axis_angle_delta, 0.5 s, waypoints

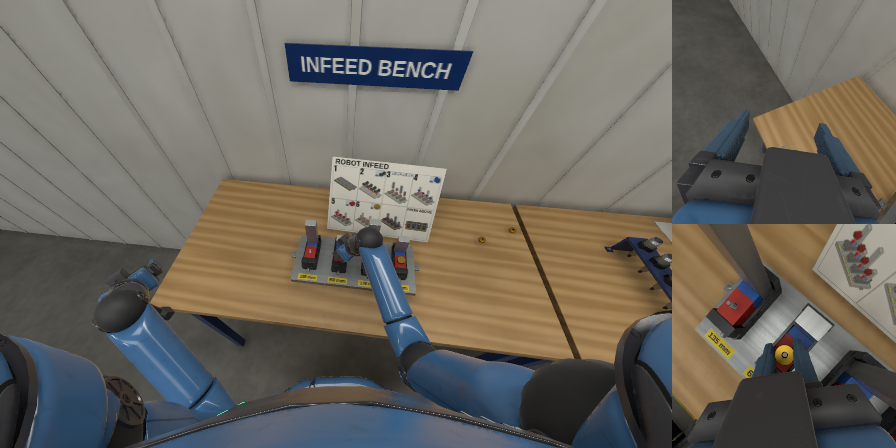R 561 -28 86, 36 34 -87, 68 -73 0, 27. L 392 508 265, 58 55 -60, 71 -70 5, 94. Base. Camera 104 -1 851, 61 -2 -79, -3 -100 0

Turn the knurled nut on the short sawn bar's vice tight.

right position: -0.1 0.0 0.0; rotation: 0.00 0.00 -1.00 55.3; gripper: 0.0
left position: 0.0 0.0 0.0
base: 0.0 0.0 0.0
